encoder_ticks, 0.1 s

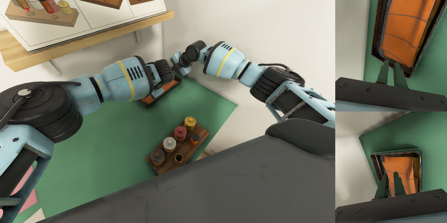R joints 102 37 -72 69 76 -54 90, 731 -233 77, 51 32 -80, -70 -38 -61, 14. L joints 117 -11 -102 60 58 -88 14, 625 -49 78, 51 31 -80, -70 -38 -60, 14. Torso joints 371. Base. Head -19 54. Camera 196 -24 483, 55 -19 -81, -32 -95 0
3206,2467,1226,2835,2910,1434,3078,14,3380,1926,889,2734,2702,1043,2206,14,371,0,0,2048,1833,2666

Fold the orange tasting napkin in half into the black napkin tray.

3206,2463,1226,2831,2908,1435,3080,14,3379,1927,889,2731,2701,1047,2201,14,371,0,0,2048,1833,2666
